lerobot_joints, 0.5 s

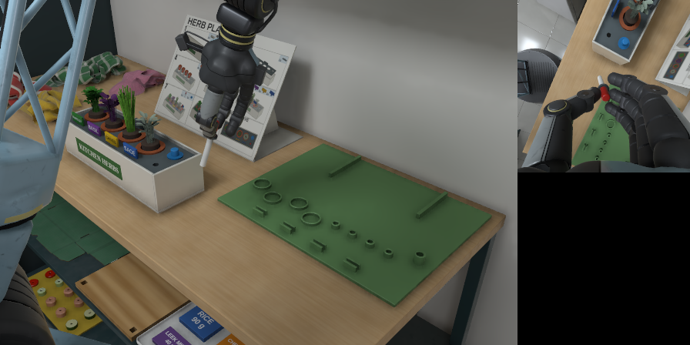R joints 39 17 34 112 11 50 -10, 643 -15 228, 10 30 -95, 99 -7 8, 12, tips 0 -16 176, 30 15 178, 0 19 179, -30 14 178. Torso joints 504. Base. Camera -190 -374 662, 81 27 -51, 31 -95 0
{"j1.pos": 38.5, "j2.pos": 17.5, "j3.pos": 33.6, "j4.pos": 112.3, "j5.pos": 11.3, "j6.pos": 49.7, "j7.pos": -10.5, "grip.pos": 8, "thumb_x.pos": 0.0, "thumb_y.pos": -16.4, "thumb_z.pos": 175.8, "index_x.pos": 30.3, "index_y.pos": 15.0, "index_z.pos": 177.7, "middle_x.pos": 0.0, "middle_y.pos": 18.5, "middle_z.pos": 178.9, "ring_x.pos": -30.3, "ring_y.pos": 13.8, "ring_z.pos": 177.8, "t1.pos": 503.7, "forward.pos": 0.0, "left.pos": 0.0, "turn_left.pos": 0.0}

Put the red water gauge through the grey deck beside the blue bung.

{"j1.pos": 30.3, "j2.pos": 13.9, "j3.pos": 33.1, "j4.pos": 118.0, "j5.pos": 17.9, "j6.pos": 37.6, "j7.pos": 11.5, "grip.pos": 0, "thumb_x.pos": 0.0, "thumb_y.pos": -14.2, "thumb_z.pos": 175.2, "index_x.pos": 30.3, "index_y.pos": 14.9, "index_z.pos": 177.7, "middle_x.pos": 0.0, "middle_y.pos": 15.1, "middle_z.pos": 178.1, "ring_x.pos": -30.3, "ring_y.pos": 14.3, "ring_z.pos": 177.1, "t1.pos": 503.7, "forward.pos": 0.0, "left.pos": 0.0, "turn_left.pos": 0.0}
